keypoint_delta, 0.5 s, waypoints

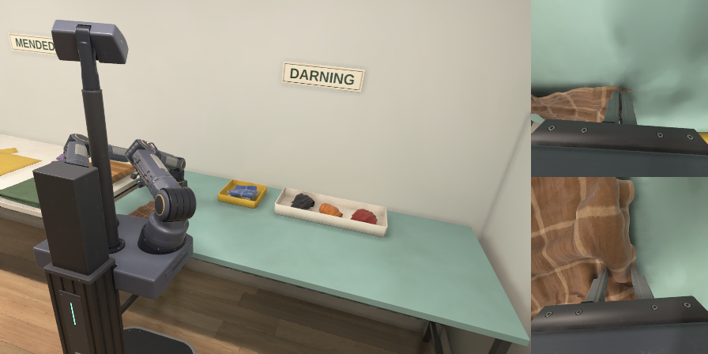R -390 844 1529, 0 100 -1, 43 1 90, 36. L -517 839 1588, 47 85 -25, 47 0 88, 2. Base. Camera 861, 3 40 92, 100 -8 0

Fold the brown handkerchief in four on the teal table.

R500506500500500501500499501 L500500500502500504498500496 B500500500
